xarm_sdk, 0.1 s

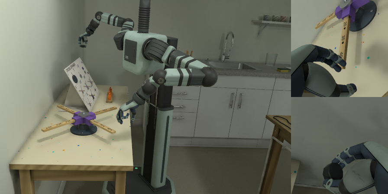R 174 -703 326, 1 2 -100, 57 -82 0, 27, tips 13 19 105, 20 58 106, 6 58 105, -9 36 47. L 301 316 118, -1 1 -100, -88 48 2, 34, tips 12 -16 104, 20 -63 106, 5 -63 105, -8 -34 56. Base. Camera 842 1322 620, -51 -80 -31, -85 51 7
right.set_servo_cartesian([174.0, -703.5, 326.5, -179.7, -1.2, 34.4])
right.set_gripper_position(283)
right.move_thumb(13.0, 18.7, 104.7)
right.move_index(20.2, 58.1, 105.6)
right.move_middle(5.6, 58.0, 105.3)
right.move_ring(-8.9, 36.2, 46.9)
left.set_servo_cartesian([301.1, 316.1, 118.1, 179.1, 0.3, -118.5])
left.set_gripper_position(363)
left.move_thumb(12.3, -15.8, 104.2)
left.move_index(20.2, -62.9, 105.8)
left.move_middle(4.8, -62.8, 105.5)
left.move_ring(-8.0, -33.8, 55.6)
base.move(0.0, 0.0, 0.0)

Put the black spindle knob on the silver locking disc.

right.set_servo_cartesian([174.1, -702.1, 327.8, -179.9, -1.1, 34.4])
right.set_gripper_position(127)
right.move_thumb(13.9, 27.7, 102.7)
right.move_index(19.1, 53.1, 104.5)
right.move_middle(5.5, 52.8, 103.5)
right.move_ring(-8.8, 36.2, 46.8)
left.set_servo_cartesian([301.3, 316.9, 117.6, 179.2, 0.2, -118.5])
left.set_gripper_position(371)
left.move_thumb(12.4, -15.6, 104.2)
left.move_ring(-8.1, -33.8, 54.9)
base.move(-2.0, 20.4, 0.0)
